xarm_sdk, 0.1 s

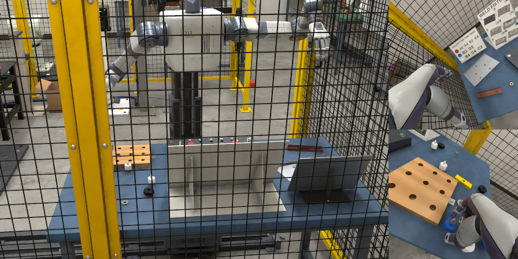R 251 -471 34, 4 18 -98, 98 -20 0, 22, tips 15 21 124, 15 72 126, 6 44 74, -10 40 66, -21 39 59. L 424 446 427, 0 0 -100, -99 13 0, 96, tips 15 12 123, 21 -106 124, 4 -106 125, -13 -107 122, -28 -104 102. Base. Camera 2035 -586 910, -87 26 -42, 29 96 0
right.set_servo_cartesian([250.7, -471.3, 34.5, 179.9, -10.8, 78.4])
right.set_gripper_position(191)
right.move_thumb(14.8, 21.2, 124.3)
right.move_index(15.0, 72.0, 125.6)
right.move_middle(6.4, 43.7, 73.8)
right.move_ring(-10.0, 40.4, 65.6)
right.move_little(-21.2, 38.7, 59.5)
left.set_servo_cartesian([423.9, 446.1, 427.2, -179.8, -0.2, -97.4])
left.set_gripper_position(850)
left.move_thumb(15.0, 12.0, 123.1)
left.move_index(21.1, -105.7, 124.2)
left.move_middle(4.0, -106.2, 125.3)
left.move_ring(-12.5, -106.9, 121.5)
left.move_little(-28.1, -104.4, 102.2)
base.move(0.0, 0.0, 0.0)

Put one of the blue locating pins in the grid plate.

right.set_servo_cartesian([250.8, -471.4, 34.7, 179.9, -10.7, 78.5])
right.set_gripper_position(152)
right.move_thumb(14.8, 26.2, 124.3)
right.move_index(15.0, 66.0, 125.6)
right.move_middle(6.3, 43.3, 73.1)
right.move_ring(-10.0, 40.4, 65.5)
right.move_little(-20.9, 39.0, 59.5)
base.move(0.0, -0.1, 0.0)
